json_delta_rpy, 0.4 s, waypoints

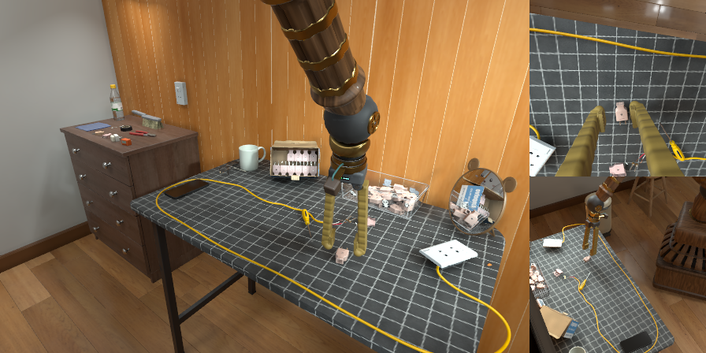R 649 677 69, 10 18 -98, -87 49 0, 48. Camera 411 52 520, 8 91 -40, 100 -9 -2

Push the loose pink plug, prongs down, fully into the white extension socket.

{"arm": {"position": {"x": -5.9, "y": 1.9, "z": -33.3}, "rotation": {"roll": 0.0, "pitch": 0.0, "yaw": -0.5}, "grip": 0.27}}
